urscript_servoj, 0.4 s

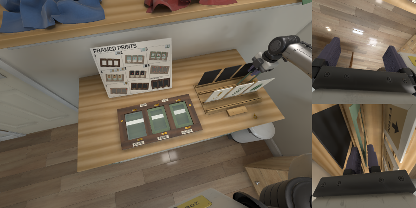R joints 71 78 -84 66 92 -77 -96, 447 -690 975, 0 0 -100, -99 11 0, 18. L joints 35 131 -11 139 134 -84 29, 220 380 1282, 0 0 -100, 0 -100 0, 94. Torso joints 475. Base. Head -20 66. Camera 216 -20 1521, 38 -14 -91, -34 -94 0
servoj([1.2401, 1.3626, -1.4679, 1.1605, 1.5984, -1.3432, -1.6679]) # right
rq_move(208) # right
servoj([0.6172, 2.2930, -0.1912, 2.4276, 2.3448, -1.4595, 0.5104]) # left
rq_move(0) # left
set_torso([0.475])
set_base([0.000, 0.000, 0.0000])
set_head([-0.3481, 1.1511])

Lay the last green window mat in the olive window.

rq_move(254) # right
set_base([0.000, 0.000, 0.0001])
